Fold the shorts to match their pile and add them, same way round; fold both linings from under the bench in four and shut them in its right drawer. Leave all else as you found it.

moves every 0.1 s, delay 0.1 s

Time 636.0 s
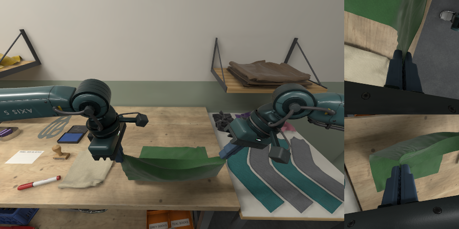C534 R536584317458590509410460482002e622535272 L459588317500599510500510401002e388531289 E500534

R500511494495500500500 L500511494495500500500
R500511503496501501500 L500511502
R500510512 L500510511498500500500
R500509516498501500500 L500509515498500500500
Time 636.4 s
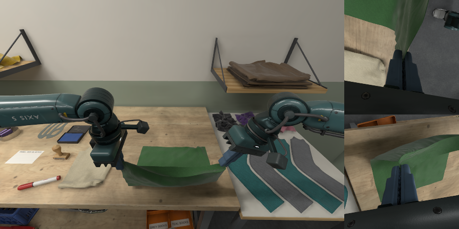C534 R536589317457590504410458485002e621537274 L459593317500600505500505400002e389533291 E500534

R500509517498501500500e492499511 L500509516498500500500
R500509517498501501500 L500509515e507503506
R500509517498501501500 L500509515499500500500e507502506
R500510516498501501500 L500509515499501500500e507503506
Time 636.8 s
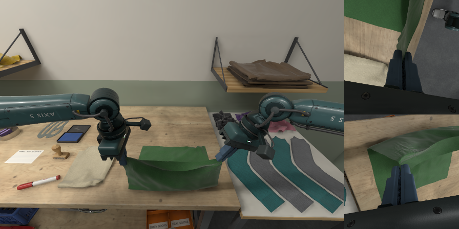C534 R536593324457590501411457488002e618537279 L459596323500600502500502400002e391535293 E500534

R500509515 L500509514498500500500e507504506
R500505510499501500500 L500505509499500500500
hold
hold
